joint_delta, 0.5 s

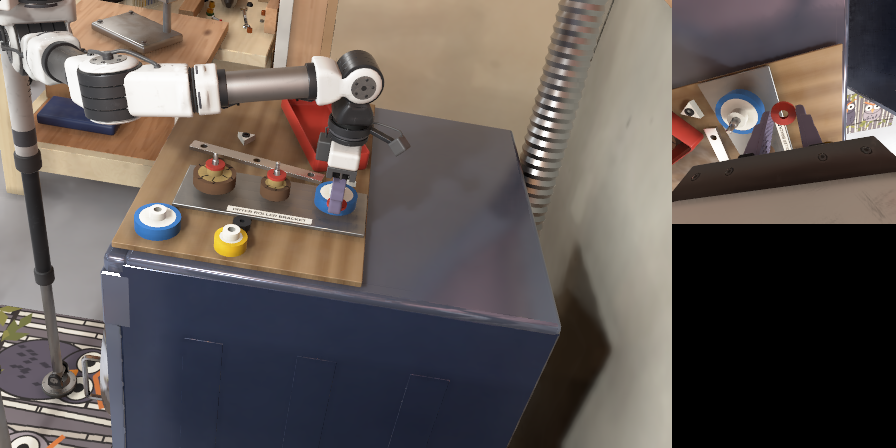R joints 56 102 -86 69 -80 99 15, 815 -218 91, -1 0 -100, -2 -100 0, 33. Torso joints 678. Base. Camera 784 -1222 773, 3 81 -59, 99 7 15

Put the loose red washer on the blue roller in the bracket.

R462532521541533521589490 B500500500
